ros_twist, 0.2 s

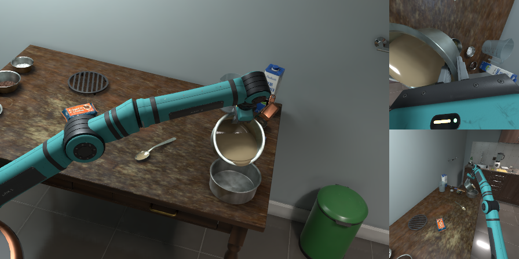R 1036 -233 229, 15 43 -89, 30 84 46, 14. Camera 140 -1178 1172, 48 62 -62, 84 -52 13

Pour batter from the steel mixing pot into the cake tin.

twist: {linear: {x: -0.023, y: -0.061, z: 0.036}, angular: {x: 0.58, y: -0.22, z: -0.01}}
gripper: {position: 0.000}
